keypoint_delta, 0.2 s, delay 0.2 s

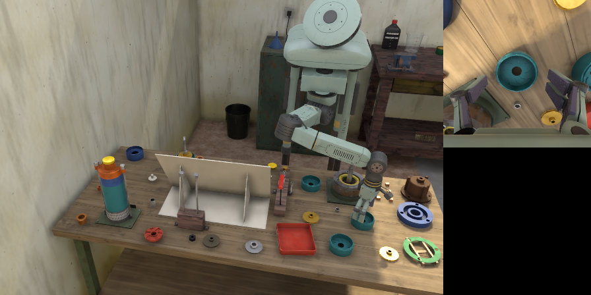R 583 1078 1216, 0 100 1, -68 0 -74, 107. Base. Camera 1142, 0 53 85, 100 0 0

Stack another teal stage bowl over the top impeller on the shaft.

R500518501500500499500499499 B500500500
